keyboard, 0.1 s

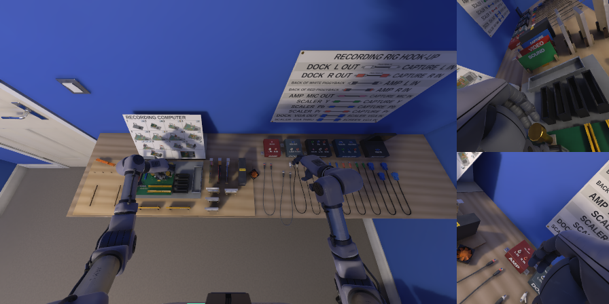R 331 680 212, 0 100 0, -26 0 97, 62, tips 15 8 124, 24 85 125, 5 85 125, -11 40 66, -27 38 59. L -348 843 247, 0 100 0, -93 0 -38, 33, tips 17 -23 124, 23 -72 126, 5 -70 125, -12 -41 60, -28 -40 54. Base. Head 0 66. Camera 926, 0 91 41, 100 0 0

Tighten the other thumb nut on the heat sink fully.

R> x1 L> x1 index 0 2 0 little 0 1 2
